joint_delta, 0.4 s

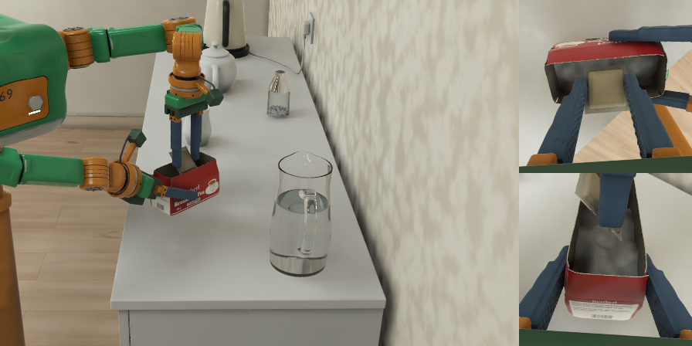R joints 74 5 -102 75 -47 18 -60, 358 204 99, 0 89 -45, 100 0 -1, 65. L joints 101 57 -88 103 99 -100 -133, 358 226 163, -1 -1 -100, 1 -100 1, 39. Torso joints 832. Camera 1327 -704 797, -57 69 -44, 75 66 4

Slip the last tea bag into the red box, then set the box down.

R504502499505501498503498 L484506439509470573494496 T498
